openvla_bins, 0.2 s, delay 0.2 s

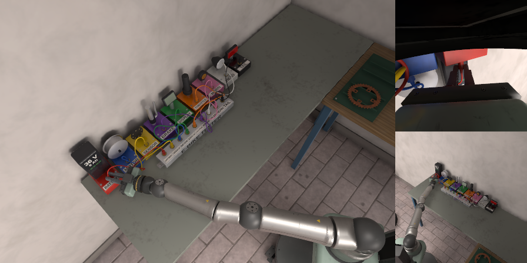R -363 187 1136, -96 -17 21, -26 85 -46, 12. Camera 1117, -7 -50 -86

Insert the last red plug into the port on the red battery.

131 128 126 128 128 128 1
